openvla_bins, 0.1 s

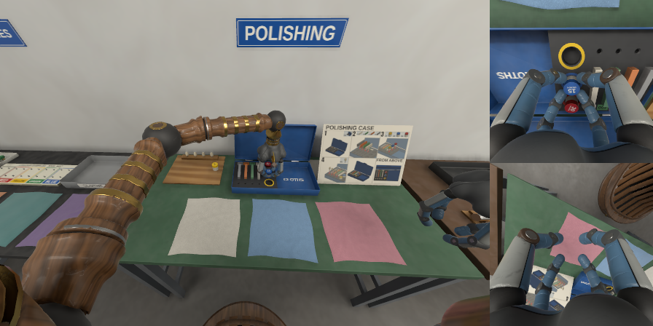R 540 168 440, 0 75 66, -93 -25 29, 50, tips 0 -35 179, 34 0 179, 0 34 179, -34 0 179. L 123 44 838, 1 75 66, -74 45 -50, 35, tips 0 28 178, 26 0 178, 0 -27 179, -28 0 178. Base. Camera 1498, 0 -75 -66

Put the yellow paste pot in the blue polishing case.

128 128 128 128 128 128 65 128 128 128 128 128 128 128 128 128 128 128 128 128 128 128 128 128 128 50 128 128 128 128 128 128 128 128 128 128 128 128 128 128 128
